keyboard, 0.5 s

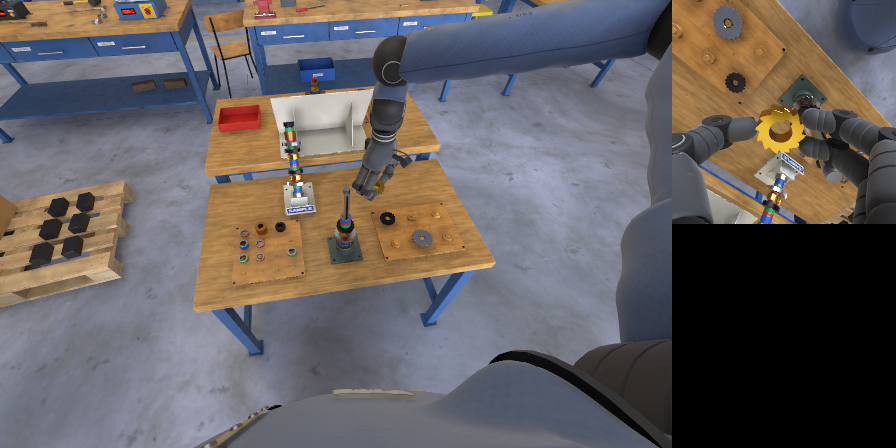R 115 613 602, 0 100 1, -67 1 -74, 41, tips 0 -38 162, 15 26 160, -15 26 159. Base. Head -11 52. Camera 930, 0 79 61, 100 0 0

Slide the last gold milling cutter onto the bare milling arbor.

> a87 r42 w6 e6 x15
